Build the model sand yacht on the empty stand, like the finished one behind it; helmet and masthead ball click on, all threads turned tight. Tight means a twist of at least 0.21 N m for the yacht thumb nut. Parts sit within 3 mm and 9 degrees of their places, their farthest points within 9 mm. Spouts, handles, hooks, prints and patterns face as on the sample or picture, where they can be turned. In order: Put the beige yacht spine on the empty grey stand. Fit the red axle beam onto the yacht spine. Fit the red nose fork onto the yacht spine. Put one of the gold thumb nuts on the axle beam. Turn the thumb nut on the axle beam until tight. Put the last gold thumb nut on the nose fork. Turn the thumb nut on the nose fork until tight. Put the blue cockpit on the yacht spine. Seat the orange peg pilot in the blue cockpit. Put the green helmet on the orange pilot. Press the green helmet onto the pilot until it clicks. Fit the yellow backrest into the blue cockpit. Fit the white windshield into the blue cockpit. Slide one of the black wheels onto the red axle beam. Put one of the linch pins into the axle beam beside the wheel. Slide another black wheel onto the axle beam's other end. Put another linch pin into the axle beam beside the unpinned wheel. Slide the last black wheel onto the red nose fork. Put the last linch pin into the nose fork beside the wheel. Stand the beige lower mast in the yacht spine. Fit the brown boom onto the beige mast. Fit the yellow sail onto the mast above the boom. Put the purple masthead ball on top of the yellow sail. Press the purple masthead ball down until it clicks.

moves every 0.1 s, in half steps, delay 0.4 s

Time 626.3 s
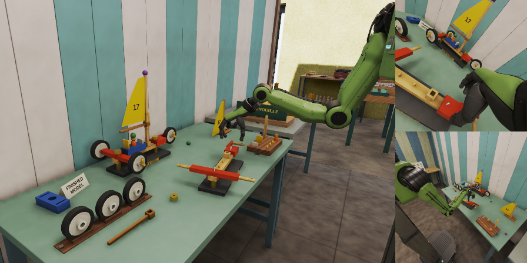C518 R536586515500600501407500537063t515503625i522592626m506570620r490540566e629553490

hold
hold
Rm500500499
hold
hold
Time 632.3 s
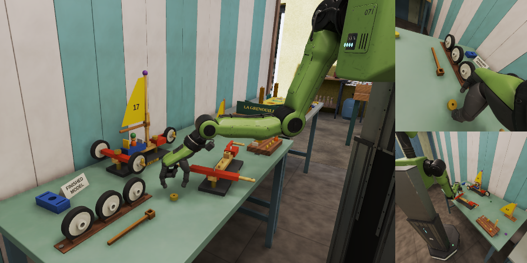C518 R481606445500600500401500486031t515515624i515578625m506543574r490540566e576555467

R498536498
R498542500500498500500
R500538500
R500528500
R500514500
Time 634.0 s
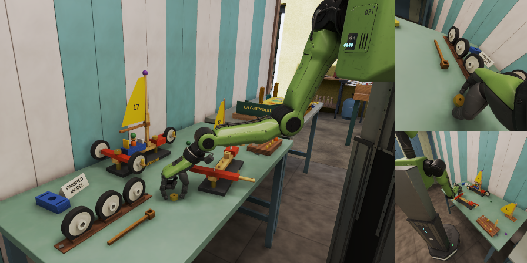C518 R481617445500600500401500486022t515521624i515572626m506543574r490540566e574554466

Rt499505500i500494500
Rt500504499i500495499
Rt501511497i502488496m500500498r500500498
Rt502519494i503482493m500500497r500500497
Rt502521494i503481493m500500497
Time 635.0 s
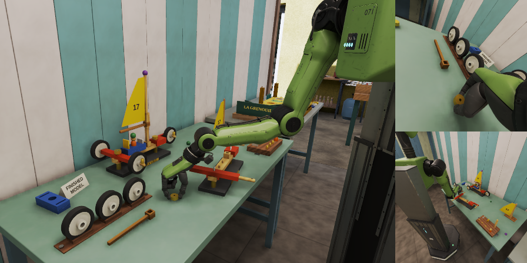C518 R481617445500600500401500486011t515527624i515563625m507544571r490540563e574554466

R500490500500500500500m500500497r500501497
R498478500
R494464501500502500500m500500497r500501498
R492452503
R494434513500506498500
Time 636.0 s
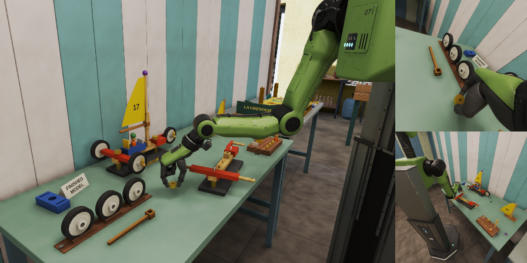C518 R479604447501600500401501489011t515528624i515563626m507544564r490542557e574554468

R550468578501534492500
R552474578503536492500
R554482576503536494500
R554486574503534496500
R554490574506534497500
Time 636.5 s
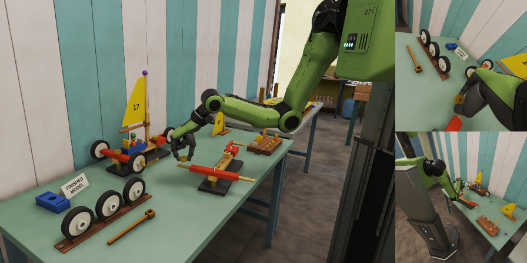C518 R489588464507600499401507514011t515528624i515563626m507545562r490543556e578554479

R554494572506534499500
R549500564506530499500
R541506555504526499500
R527512539504518499500
R517516524502510500500
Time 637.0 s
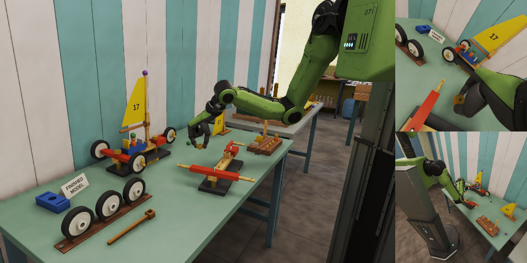C518 R503584483511599499411510544011t515528624i515563626m507545562r490543556e587552497

R508512513
hold
hold
R500498498500500500500
hold
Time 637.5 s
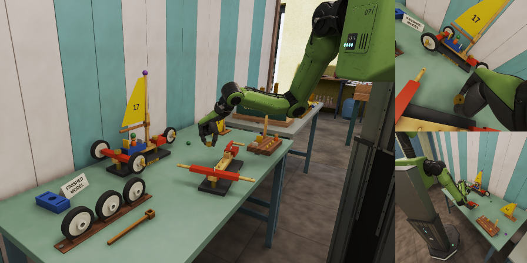C518 R511587494511599500420508559011t515528624i515563626m507545562r490543556e594548508

R500492500e500494500
R500486500e500486500
R500484500e500484500
hold
hold
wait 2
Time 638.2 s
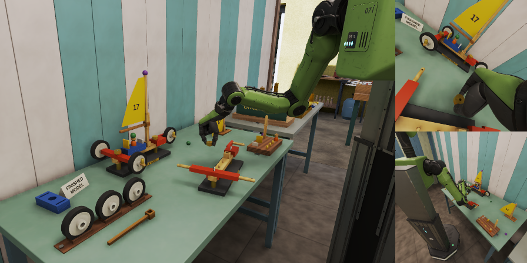C518 R511586495511599500420508560011t515528624i515563626m507545562r490543556e594546509

hold
B498500506
B493500521
B486499542
R502498498 B481499561
B478498571
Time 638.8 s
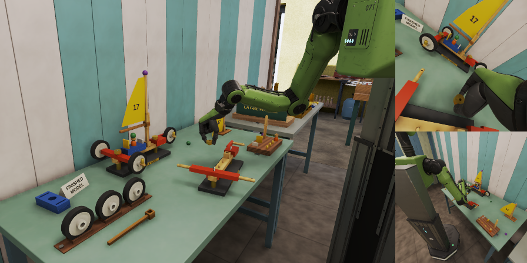C518 R511584495511599500420508560011t515528624i515563626m507545562r490543556e594545509

R500498498 B478498573
B481498566
B486499551
B492499530
R500502500 B497499517
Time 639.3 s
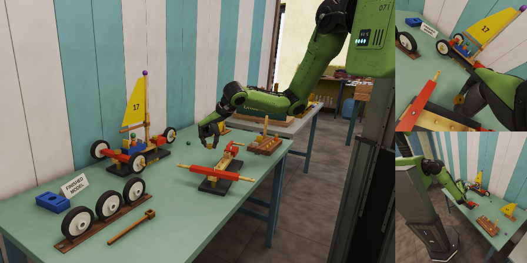C518 R511584481510599501413508549011t515528624i515563626m507545562r490543556e592545505

B499499520
B500499534
B500499550
B500499560
B499499564
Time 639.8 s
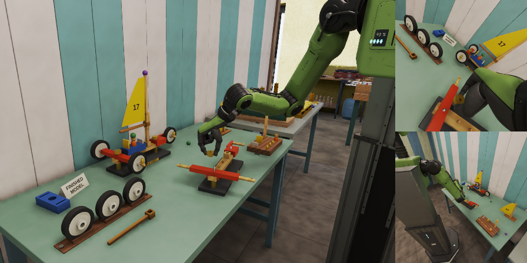C518 R511584464510599503407508535011t515528624i515563626m507545562r490543556e587545500

R501498498 B499499559
B499499548
B500499532
B500499514
R501500503
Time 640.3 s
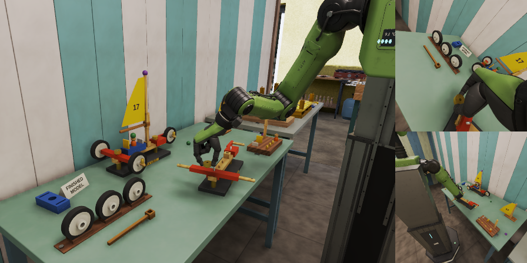C518 R507585440509599505402508517011t515528624i515563626m507545562r490543556e576545490

hold
hold
hold
hold
R504500515500506500500 B500500500
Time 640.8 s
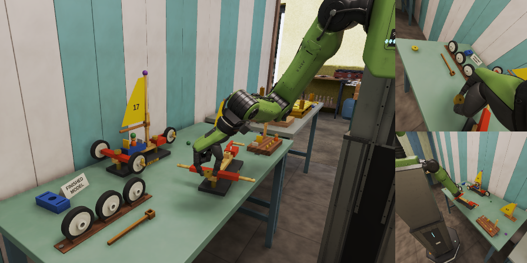C518 R507584427509599506401508507011t515528624i515563626m507545562r490543556e570545483

R506502534501514503500
R510502553500520504500
R513502566502524505500
R514500573501528507500
R515500576500530509500
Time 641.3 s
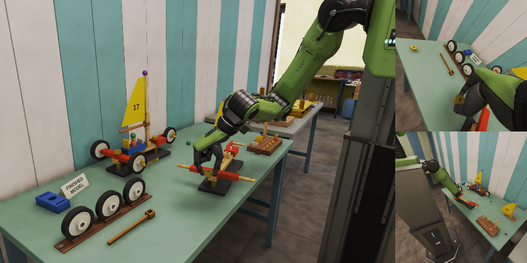C518 R508584427509599506401508508011t515528624i515563626m507545562r490543556e571545484

R517500576500530509500
R517500572500528509500
R515506562498526508500
R513514552497522507500
R509522537496514503500
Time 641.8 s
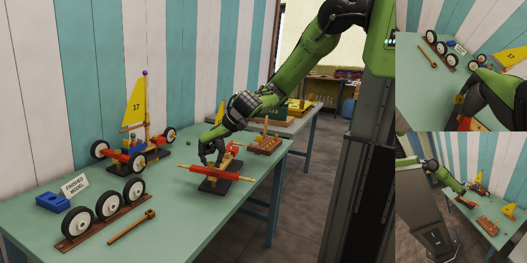C518 R511585445504600505405502531011t515528624i515563626m507545562r490543556e571536500

R507526523498508499500
R504518511
hold
hold
hold
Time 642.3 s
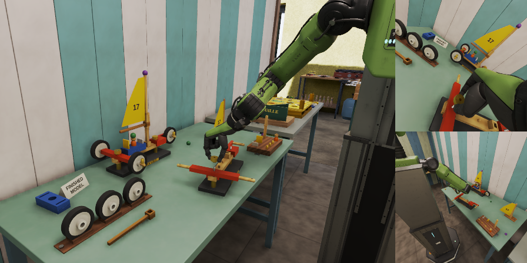C518 R515588460498600502414497550011t515528624i515563626m507545562r490543556e572526512

R499502497
R499508497498500499500
R499510497
R499510497498500499500
R501510498
R500510500499500497500
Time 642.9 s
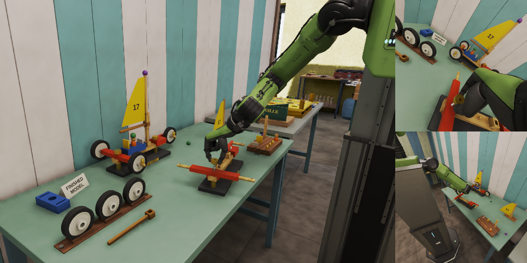C518 R515590462499600502414498552011t515528624i515563626m507545562r490543556e573527512

R500510500
R500510500
R500508500
R500508500498500499500
R500510500
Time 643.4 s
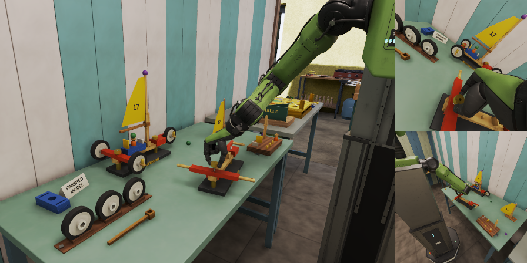C518 R515593461500600501414500552011t515528624i515563626m507545562r490543556e574528511

hold
hold
hold
Rt501511497i502489497m500500501r500500501
Rt500497500i500503500m500500502r500499502
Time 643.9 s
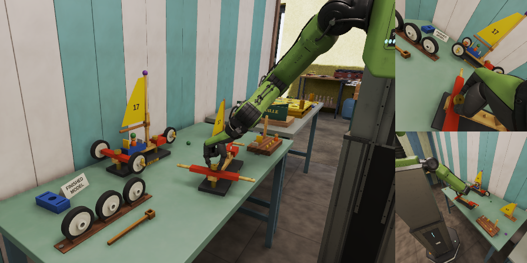C518 R515596461501600500414501552011t515528624i515563625m507545562r490543556e575529510

Rt499495500i501505500m500500503r500499503
Rt494497500i506503500
Rt488502500i511499500m500500502r500500502
Rt486506500i514494500m500499502
Rt490508500i510492500r500500502
Rt499510500i502490499m500500502
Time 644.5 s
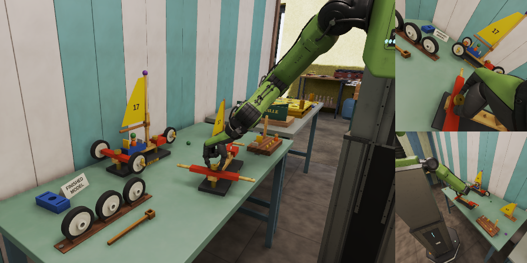C518 R515596461501600500414501552016t514524624i516567625m507545565r490542558e575529510

Rt508514499i494486496
Rt513517497i491483494
Rt515512499i492487495
Rt515511498r500500501
Rt515512497m500500501
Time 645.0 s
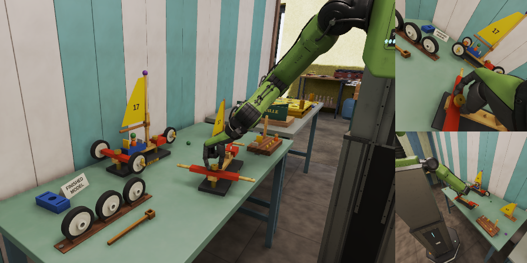C518 R515596461502600500414502552005t500532625i531559626m507544567r490542561e575529510

Rt514514496i494486494
Rt514516495i494485493
R501500498t514517495
Rt513519494i496484493
hold
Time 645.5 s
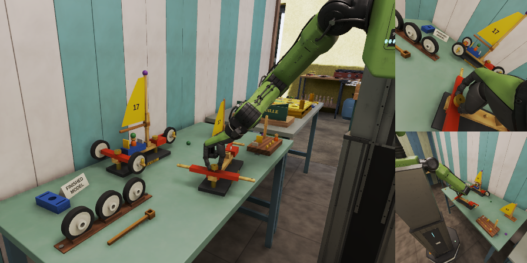C518 R515596461501600500414501552007t505530625i526559626m507544568r490542562e575529510

Rt511520493
Rt503500499i497501500
Rt502497499i498504500
Rt501497500i499505500
Rt497499500i504503500
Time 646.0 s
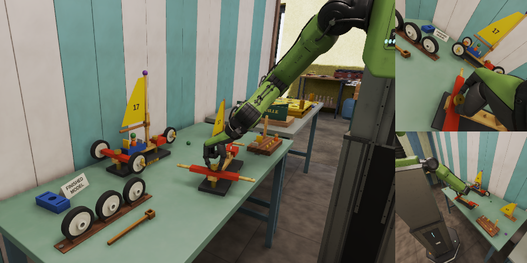C518 R515596461502600500414502552011t512527625i518563626m507545569r490542562e575529510

Rt490501500i509500500
Rt485505500i513495500
Rt486507500i512493500
Rt495509500i506491499
Rt506513499i497488497
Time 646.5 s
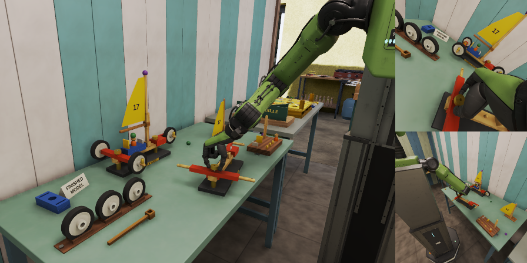C518 R515596461502600500414502552017t513524625i518568626m507545569r490542562e575529510

Rt513517498i492483495
Rt516512498i492486495
hold
Rt515512498
Rt515513497i493486494
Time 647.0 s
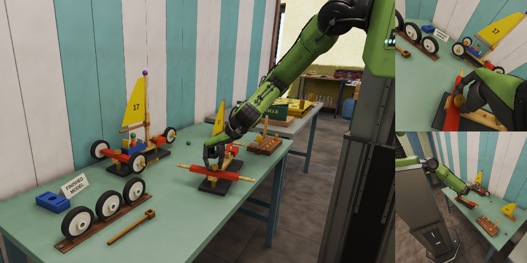C518 R515596461502600500414502552004t500533625i530558625m507545569r490542562e575529510

Rt515515496i493486493
Rt515516495i493485493
Rt515517494i494484493
Rt514519494i495484493
Ri496483493
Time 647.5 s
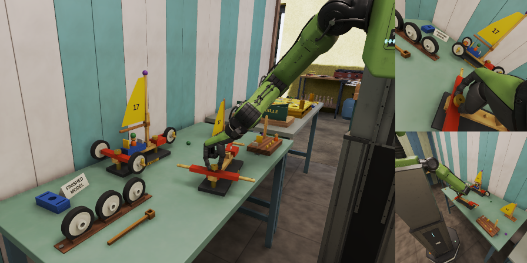C518 R515596461501600500414501552006t505531625i526559626m507545569r490542562e575529510

Rt505501500i496501500
Rt503499499i498503500
Rt501497499i500505500
Rt499498499i502503499
Rt493500500i507501500
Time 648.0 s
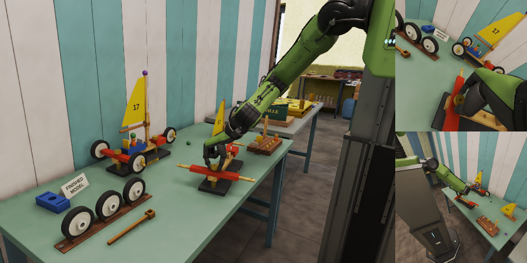C518 R515596461501600500414501552012t513526625i516563626m507545569r490542562e575529510

Rt487504500i512497500
Rt486507500i513493500
Rt491509500i508492500
Rt501511500i500489499
Rt510515498i493485496
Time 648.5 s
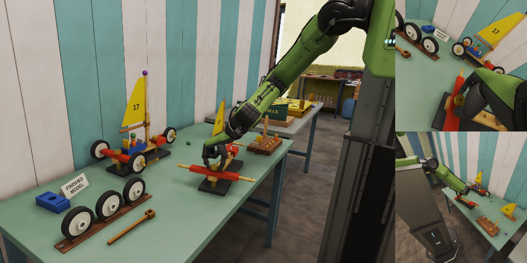C518 R515596461502600500414502552017t510524625i520567626m507545569r490542562e575529510

Rt514517497i491483494
Rt516512499i493486495
Rt516512498
Ri494486494
Rt515514496i493485493
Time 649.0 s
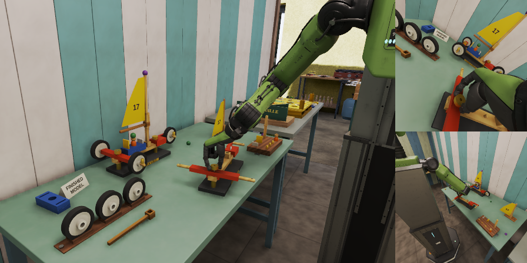C518 R515596461502600500414502552004t501533625i529558626m507545569r490542562e575529510

Rt515515495
Rt515517495i494484493
Rt514519494i494483493
Rt513520494
Rt511520493i498482493
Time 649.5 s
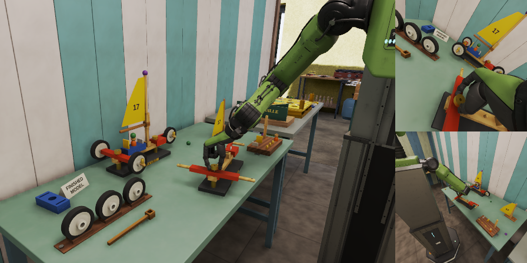C518 R515596461502600500414502552008t505530625i525560626m507545569r490542562e575529510

Rt503500499i499501499
Rt500497499i500504500
Rt499497500i501504500
Rt495499500i505502500
Rt488502500i510499500
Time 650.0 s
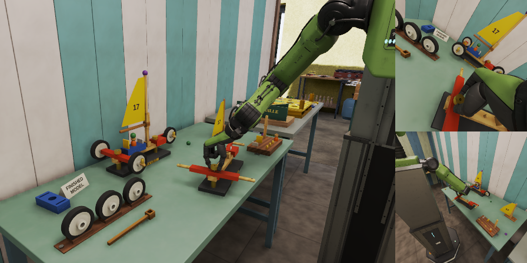C518 R515596462502600500414502552012t516527625i515563626m507545569r490542562e575529510

Rt485506500i513495500
Rt487507500i511493500
Rt497510500i504491499
Rt508514499i496487497
Rt514517497i491483494
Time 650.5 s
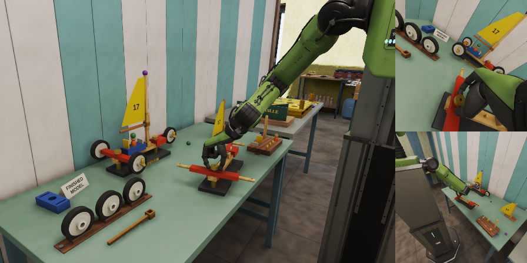C518 R515596461502600500414502552016t507525625i523566626m507545569r490542562e575529510

Rt516511498i492487495
hold
Rt515512498i494487495
Rt514514496
Rt513516495i494486493
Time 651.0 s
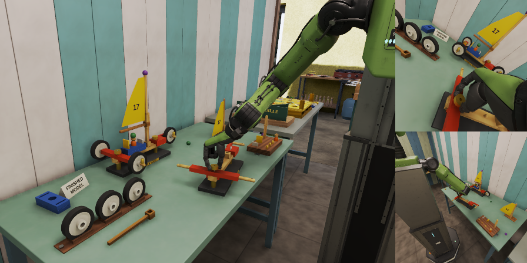C518 R515596461502600499414502552002t502534625i528557625m507545569r490542562e575529510

Rt514517494i494485493
Ri494484493
hold
Rt510520494i498483494
Rt502501499i497501500
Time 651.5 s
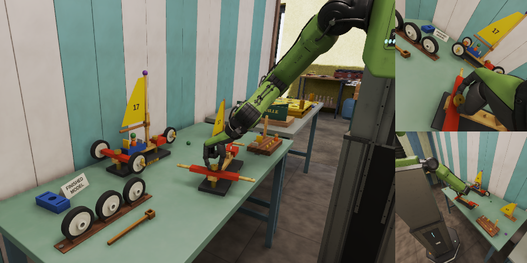C518 R515596462501600500414501552008t507530625i525560626m507545569r490542562e575529510

Rt501498499i499504500
Rt500497499i500505500
Rt497498500i503504500
Rt491500500i508501500
Rt486504500i513496500
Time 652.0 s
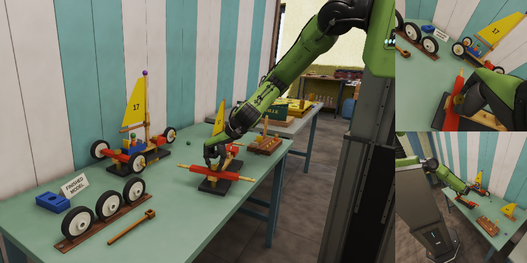C518 R515596461501600500414501552013t515526625i515563626m507545569r490542562e575529510

Rt486508500i513493500
Rt493509500i507492500
Rt503512499i498489498
Rt512516498i492484495
Rt514517497i492483494
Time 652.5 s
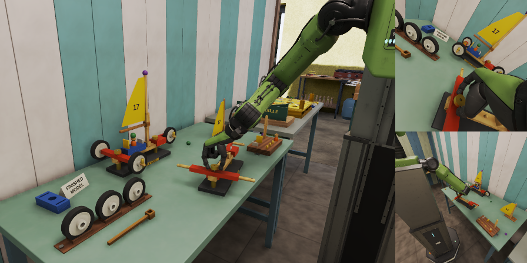C518 R515596461502600500414502552014t504526625i526565626m507545569r490542562e575529510

Rt515511499i493487495
Rt515511498
Rt515512497i492486494
Rt515514496i494486493
Rt515516495i494485493
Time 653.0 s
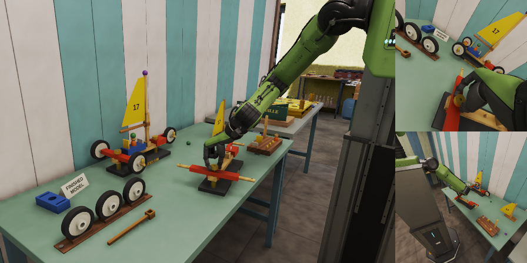C518 R515596461502600500414502552002t502534625i529557626m507545569r490542562e575529510

Rt514517494i495484493
Rt513519494i495484493
hold
Rt510521494i499482494
Rt502499499i498502500
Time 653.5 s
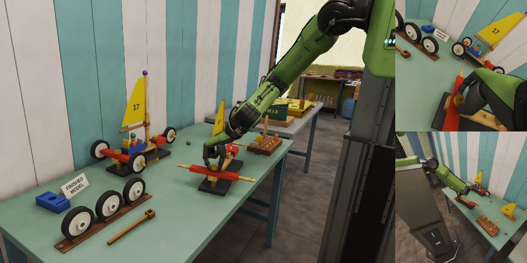C518 R515596461501600500414502552009t508529625i522561626m507545569r490542562e575529510

Rt501497499i500505500
Rt499497499i502504500
Rt494499500i506502500
Rt488503500i511498500
Rt485506500i513494500
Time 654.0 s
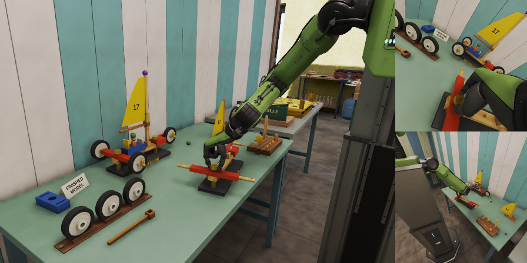C518 R515596461502600500414502552014t515526625i515564626m507545569r490542562e575529510

Rt490508500i510492500
Rt499510500i502490499
Rt508515499i494486496
Rt513517497i491483494
Rt516512499i493486495
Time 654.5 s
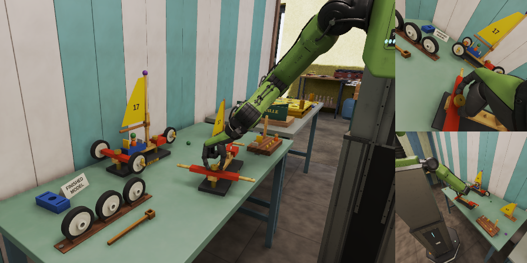C518 R515596461502600500414502552012t501527625i529563626m507545569r490542562e575529510

Rt515512498i493487495
Rt515512497i493486494
Rt515514496i493486493
Rt515515495i494485493
Rt515517495i494484493
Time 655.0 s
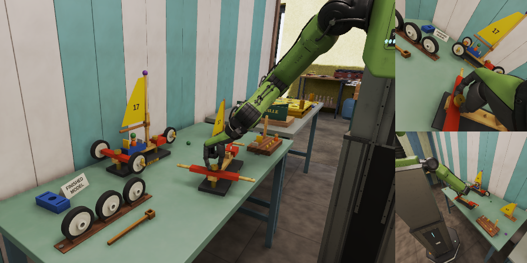C518 R515596461502600500414502552004t503533625i528558626m507545569r490542562e575529510

Rt514518494i495484493
Rt513520494i496483493
hold
Rt504501499i497501500
Rt501498499i499504500
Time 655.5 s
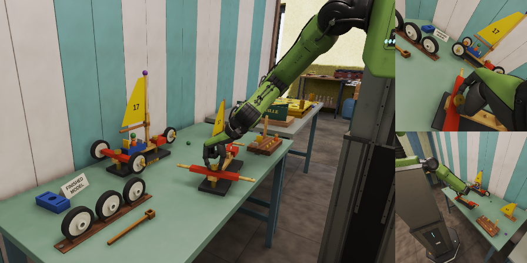C518 R515596461501600500414502552011t509528625i521562626m507545569r490542562e575529510

Rt500497499i500504500
Rt496499500i504502500
Rt490502500i509499500
Rt486505500i513495500
Rt487507500i512493500
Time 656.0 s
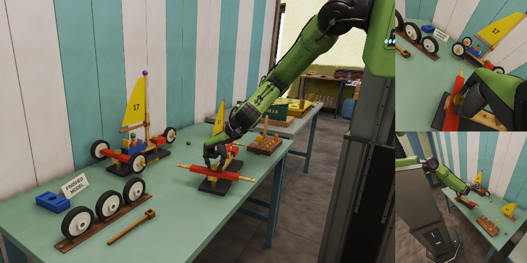C518 R515596462502600500414502552015t515525625i515565626m507545569r490542562e575529510

Rt495509500i506492499
Rt505513499i497488497
Rt513517498i492484495
Rt516512498i492486495
hold
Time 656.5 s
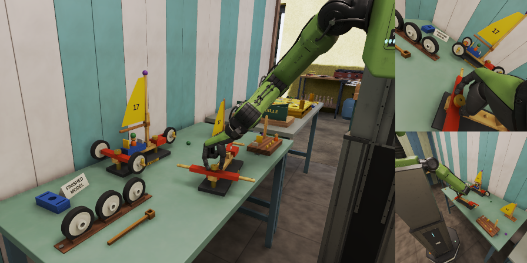C518 R515596461502600500414502552010t499529625i530562626m507545569r490542562e575529510

Rt515512498
Rt514514497i493486494
Rt514515495i493486493
Rt513517495i493485493
Rt513518494i495484493
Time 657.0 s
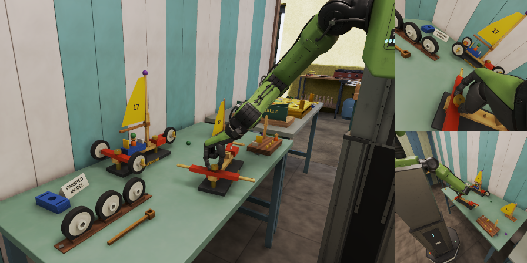C518 R515596462501600500414501552006t504531625i528558626m507545569r490542562e575529510

Rt511519494i496483494
Rt510520493
Rt502501499i497501500
Rt500498499i498503500
Rt499496499i499505499
